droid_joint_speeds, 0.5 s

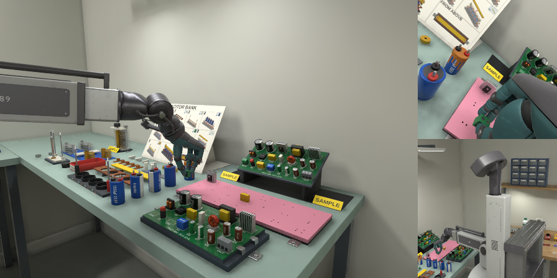R joints 18 85 54 19 -52 -32, 666 -133 69, 1 1 -100, 99 12 1, 9, tips 15 36 121, 23 59 122, 6 60 123, -8 28 65, -17 31 57. Torso joints 691. Base. Camera 204 -771 312, 64 74 -18, 76 -65 0

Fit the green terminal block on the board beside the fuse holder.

[0.31, 0.02, -0.061, 0.18, -0.14, -0.35, 1.00, 0.000, 0.000, 0.000, 0.000, 0.000, 0.000, 0.000, 0.000, 0.000, 0.000, 0.000, 0.000, 0.000, 0.000, 0.000, 0.000, 0.000, 0.000, 0.000]
